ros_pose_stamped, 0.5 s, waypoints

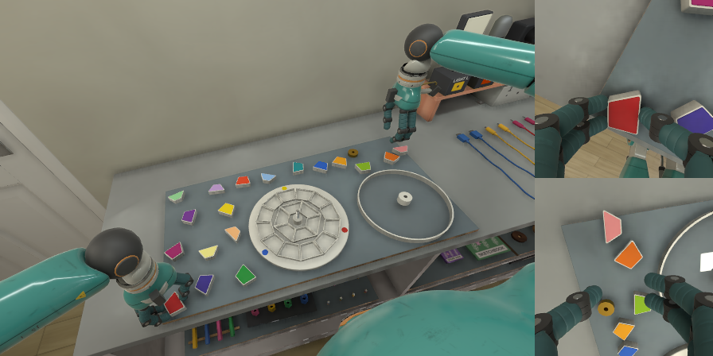R 546 -377 119, 1 1 -100, -97 23 0, 42, tips 0 -31 146, 12 28 147, -12 28 147. L 369 300 32, 0 1 -100, 34 -94 -1, 29, tips 0 23 145, 12 -23 147, -12 -23 147. Base. Camera 117 127 591, 65 -19 -73, -37 -93 -9
right_pose: {position: {x: 0.5460, y: -0.3769, z: 0.1195}, orientation: {x: -0.621, y: 0.784, z: 0.003, w: 0.006}}
right_gripper: {position: 0.0419}
right_thumb: {thumb_x: 0.0000, thumb_y: -0.0306, thumb_z: 0.1456}
right_index: {index_x: 0.0115, index_y: 0.0284, index_z: 0.1466}
right_middle: {middle_x: -0.0115, middle_y: 0.0284, middle_z: 0.1466}
left_pose: {position: {x: 0.3691, y: 0.3000, z: 0.0320}, orientation: {x: -0.985, y: -0.171, z: -0.002, w: 0.004}}
left_gripper: {position: 0.0290}
left_thumb: {thumb_x: 0.0000, thumb_y: 0.0229, thumb_z: 0.1455}
left_index: {index_x: 0.0115, index_y: -0.0232, index_z: 0.1466}
left_middle: {middle_x: -0.0115, middle_y: -0.0231, middle_z: 0.1466}
base: {forward: 0.0000, left: 0.0000, turn_left: 0.000}

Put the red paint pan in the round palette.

right_pose: {position: {x: 0.5460, y: -0.3768, z: 0.1195}, orientation: {x: -0.621, y: 0.784, z: 0.003, w: 0.006}}
right_thumb: {thumb_x: 0.0000, thumb_y: -0.0305, thumb_z: 0.1457}
right_index: {index_x: 0.0115, index_y: 0.0288, index_z: 0.1466}
right_middle: {middle_x: -0.0115, middle_y: 0.0288, middle_z: 0.1467}
left_pose: {position: {x: 0.3704, y: 0.2824, z: 0.0584}, orientation: {x: -0.989, y: -0.150, z: -0.001, w: 0.004}}
left_gripper: {position: 0.0126}
left_thumb: {thumb_x: 0.0000, thumb_y: 0.0144, thumb_z: 0.1427}
left_index: {index_x: 0.0115, index_y: -0.0157, index_z: 0.1445}
left_middle: {middle_x: -0.0115, middle_y: -0.0156, middle_z: 0.1445}
base: {forward: -0.0002, left: -0.0001, turn_left: 0.000}
